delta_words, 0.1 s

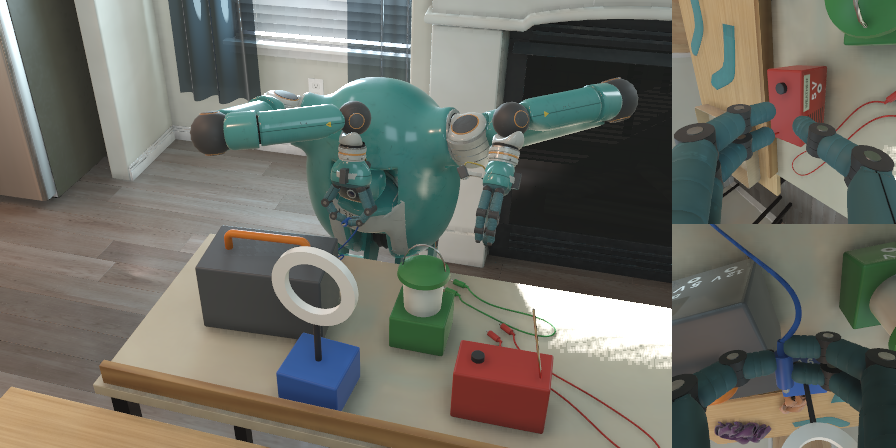R -2 975 1446, -8 96 -29, 91 -5 -41, 5, tips 0 -13 128, 12 8 129, -12 12 130. L 268 898 1279, -24 77 -59, 30 64 71, 13, tips 0 16 146, 12 -15 146, -12 -15 146. Base. Camera 2019, -2 56 83, 100 3 0

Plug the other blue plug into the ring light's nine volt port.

R right 0 close 5t500517488i500486491m500485491 L right 0 open 1t500500500i500500500m500500500 B499511500
